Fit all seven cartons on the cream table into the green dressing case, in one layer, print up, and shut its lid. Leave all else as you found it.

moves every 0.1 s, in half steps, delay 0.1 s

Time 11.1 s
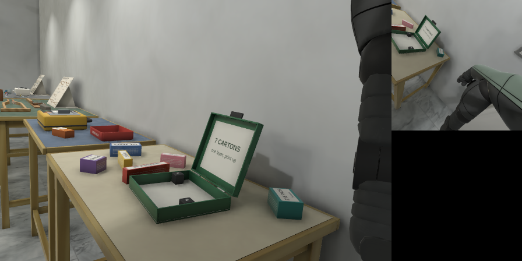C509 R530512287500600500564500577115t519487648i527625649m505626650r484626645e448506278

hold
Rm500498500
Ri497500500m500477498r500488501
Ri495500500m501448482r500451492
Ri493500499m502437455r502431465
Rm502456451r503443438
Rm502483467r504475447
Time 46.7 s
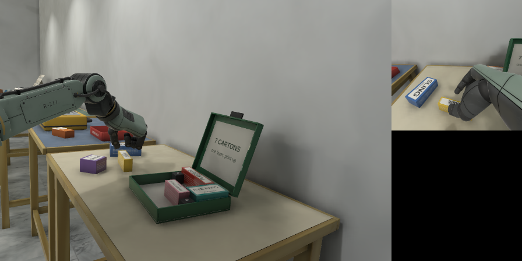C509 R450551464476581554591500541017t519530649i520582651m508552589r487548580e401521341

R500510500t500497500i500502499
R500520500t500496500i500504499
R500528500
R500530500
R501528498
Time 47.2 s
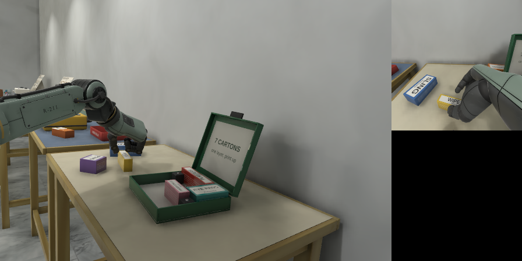C509 R450555465476581554591500541023t519527649i520585650m508552589r487548580e401521341

R501522498
R500512500
hold
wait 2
Rt500504500i500498500
Rt500508500i500495500
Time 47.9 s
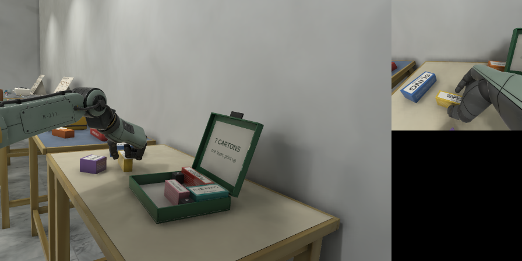C509 R450559464476581554591500541023t519527649i520586650m508552589r487548580e401521340

Rt500510500i500492500
Rt500504500i501490500
Rt500504500i500496500
Rt500501500i500500499
Rt501508498i501496499m500500498r500500498
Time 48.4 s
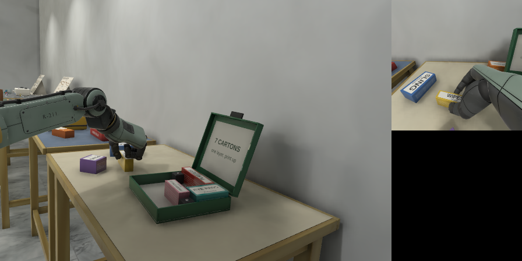C509 R450559464476581554591500541011t519534649i521577650m508552589r487548580e401521340

Rt501513496i501489497m500499496r500500496
R500492500t501514496i502487497
R501474498i502485496m500500496r500500496
R506464492500508500500m500500496r500500497
R515462481500520500500i502486496m500500496r500500497
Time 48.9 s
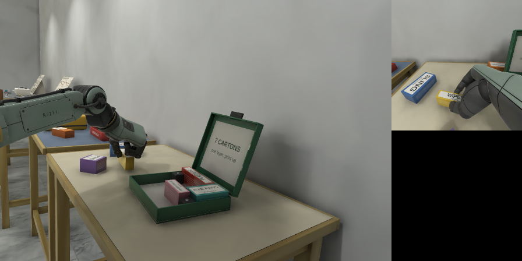C509 R450557464476581554591500541008t519538648i521577650m508552585r487548575e401521340

R523468470499532502500m500500496r500501497
R529476462497542500500
R533484457498548499500t502513496m500500496r500501497
R534488455501552498500
R534490455500552500500m500501497r500501497
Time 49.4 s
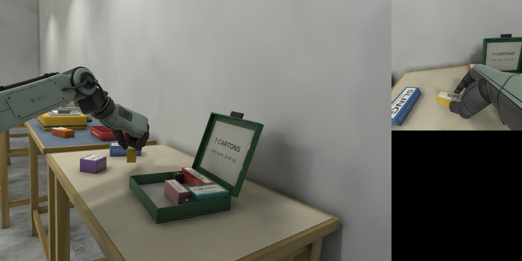C509 R458549456494581558599500510008t519537648i521577650m508552579r487550570e399521338

R532490454498552499500
R529490455498552499500
R529492455500552500500m500501499r500501499
R528492456500552500500
R527490455498554499500
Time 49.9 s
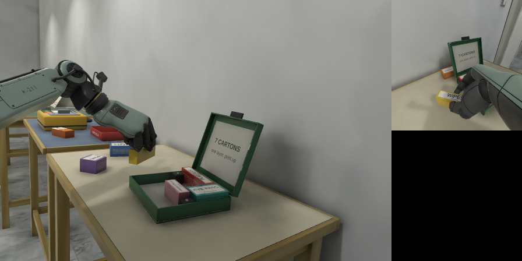C509 R468546443522581555593501462009t520537648i521577650m508553576r487551567e399521340

R525492454497554500500
R524492456497552500500
R523496457497550500500
R519500462497546500500
R516504470498536499500
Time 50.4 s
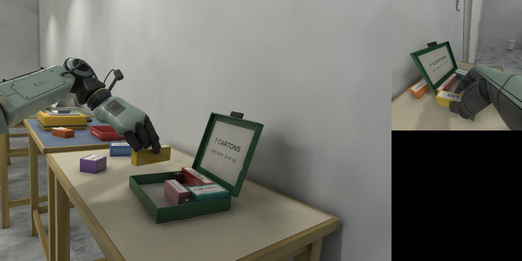C509 R475544429545581538564500423009t520537648i521577650m508554575r487551567e401519349

R509512480500524500500
R505512489499514502500
hold
R501500498
hold
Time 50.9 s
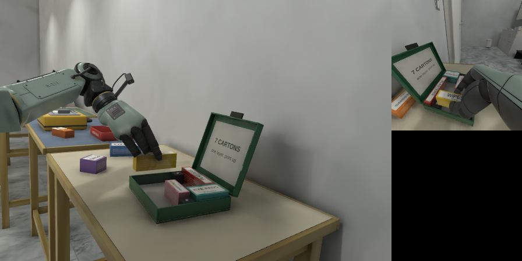C509 R478546424552581528547500412009t520537648i521577650m508554575r487551567e403517354

hold
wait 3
R498506503498502499500
R497512505498506496500
R498516503
R500518500
